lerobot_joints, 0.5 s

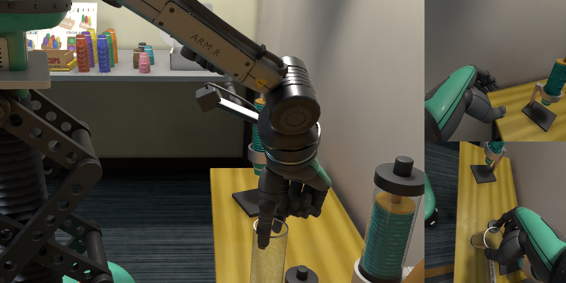R joints 50 100 -80 97 121 -42 -59, 323 -499 131, -21 -9 -97, 77 61 -21, 26, tips 15 18 124, 17 74 125, 6 44 68, -10 40 61, -21 40 55. L joints 73 35 -101 93 -6 -7 122, 503 -72 172, -5 -70 -72, -90 34 -28, 41, tips 15 -19 124, 21 -75 125, 4 -75 125, -12 -76 122, -27 -78 109. Torso joints 282. Camera 75 -888 456, 35 85 -39, 93 -37 1
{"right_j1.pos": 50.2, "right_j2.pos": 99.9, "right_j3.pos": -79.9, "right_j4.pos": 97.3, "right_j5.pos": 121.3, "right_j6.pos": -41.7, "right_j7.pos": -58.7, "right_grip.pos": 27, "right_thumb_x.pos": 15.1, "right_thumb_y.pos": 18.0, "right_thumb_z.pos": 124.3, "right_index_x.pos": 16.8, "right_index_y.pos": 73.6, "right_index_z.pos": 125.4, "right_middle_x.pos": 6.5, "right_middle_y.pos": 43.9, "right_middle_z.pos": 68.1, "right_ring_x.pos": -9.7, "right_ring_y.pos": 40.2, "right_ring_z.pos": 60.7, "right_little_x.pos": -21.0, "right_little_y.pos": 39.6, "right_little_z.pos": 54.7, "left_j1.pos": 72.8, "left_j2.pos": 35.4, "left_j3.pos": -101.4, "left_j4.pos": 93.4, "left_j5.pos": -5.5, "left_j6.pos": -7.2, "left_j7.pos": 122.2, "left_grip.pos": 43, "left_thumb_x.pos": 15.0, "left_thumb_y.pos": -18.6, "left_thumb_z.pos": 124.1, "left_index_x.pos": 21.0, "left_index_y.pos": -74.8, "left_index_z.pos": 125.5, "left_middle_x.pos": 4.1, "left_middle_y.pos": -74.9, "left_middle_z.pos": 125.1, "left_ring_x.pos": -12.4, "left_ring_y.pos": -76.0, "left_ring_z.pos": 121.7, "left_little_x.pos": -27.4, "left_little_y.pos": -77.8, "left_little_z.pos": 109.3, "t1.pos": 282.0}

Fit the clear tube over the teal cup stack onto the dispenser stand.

{"right_j1.pos": 50.8, "right_j2.pos": 100.8, "right_j3.pos": -78.6, "right_j4.pos": 98.4, "right_j5.pos": 120.8, "right_j6.pos": -43.6, "right_j7.pos": -58.7, "right_grip.pos": 11, "right_thumb_x.pos": 18.1, "right_thumb_y.pos": 48.8, "right_thumb_z.pos": 115.6, "right_index_x.pos": 19.4, "right_index_y.pos": 43.6, "right_index_z.pos": 115.4, "right_middle_x.pos": 6.5, "right_middle_y.pos": 44.4, "right_middle_z.pos": 63.1, "right_ring_x.pos": -9.7, "right_ring_y.pos": 41.2, "right_ring_z.pos": 57.2, "right_little_x.pos": -21.2, "right_little_y.pos": 40.7, "right_little_z.pos": 51.8, "left_j1.pos": 72.8, "left_j2.pos": 35.4, "left_j3.pos": -101.4, "left_j4.pos": 93.5, "left_j5.pos": -5.5, "left_j6.pos": -7.1, "left_j7.pos": 122.2, "left_grip.pos": 43, "left_thumb_x.pos": 15.2, "left_thumb_y.pos": -18.1, "left_thumb_z.pos": 123.9, "left_index_x.pos": 20.9, "left_index_y.pos": -74.9, "left_index_z.pos": 125.5, "left_middle_x.pos": 4.1, "left_middle_y.pos": -75.5, "left_middle_z.pos": 125.2, "left_ring_x.pos": -12.5, "left_ring_y.pos": -75.9, "left_ring_z.pos": 121.6, "left_little_x.pos": -27.4, "left_little_y.pos": -78.0, "left_little_z.pos": 109.3, "t1.pos": 282.0}
